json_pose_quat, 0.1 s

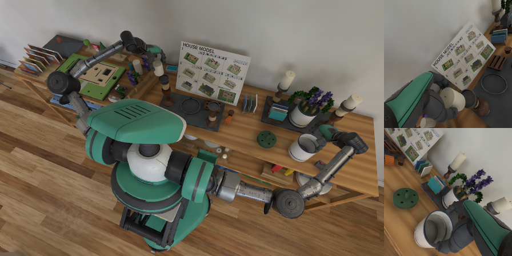R 454 -638 967, 1 0 -100, 94 33 1, 75, tips 15 2 124, 24 92 126, 6 92 125, -10 40 66, -22 39 60. L 527 198 1098, 0 -1 -100, -94 34 -1, 44, tips 15 -15 124, 24 -73 126, 6 -73 126, -10 -42 56, -22 -42 51. Base. Camera -127 -265 1815, 45 20 -87, 37 -93 -2
{"right": {"position": [0.454, -0.638, 0.967], "rotation": [0.003, 0.577, 0.817, 0.003], "gripper": 0.075, "thumb": [0.015, 0.002, 0.124], "index": [0.024, 0.092, 0.126], "middle": [0.006, 0.092, 0.125], "ring": [-0.010, 0.040, 0.066], "little": [-0.022, 0.039, 0.060]}, "left": {"position": [0.527, 0.198, 1.098], "rotation": [0.002, 0.572, -0.820, 0.005], "gripper": 0.044, "thumb": [0.015, -0.015, 0.124], "index": [0.024, -0.073, 0.126], "middle": [0.006, -0.073, 0.126], "ring": [-0.010, -0.042, 0.056], "little": [-0.022, -0.042, 0.051]}, "base": [0.000, 0.000, 0.000]}

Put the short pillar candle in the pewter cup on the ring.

{"right": {"position": [0.454, -0.638, 0.966], "middle": [0.006, 0.093, 0.125], "little": [-0.021, 0.039, 0.060]}, "left": {"position": [0.523, 0.183, 1.090], "rotation": [-0.001, 0.572, -0.820, 0.001], "gripper": 0.029, "thumb": [0.016, -0.030, 0.122], "index": [0.023, -0.065, 0.124], "middle": [0.006, -0.065, 0.123], "ring": [-0.010, -0.042, 0.057], "little": [-0.021, -0.041, 0.052]}}
